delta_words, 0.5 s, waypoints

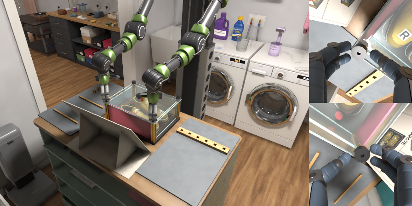R -273 715 1137, 2 99 -17, 13 -17 -98, 31, tips 0 -25 145, 12 24 147, -12 24 146. L -5 715 952, -1 99 -17, 6 17 98, 31, tips 0 24 145, 12 -23 147, -12 -24 146. Base. Camera 1748, 0 55 83, 100 0 0

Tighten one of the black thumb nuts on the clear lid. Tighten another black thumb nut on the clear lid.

R right 2 down 3 near 1 cw 12 close 13t500507499i500493499m500494499 L right 1 down 4 near 1 cw 12 close 25t500491498i500508498m500507499 B500500500
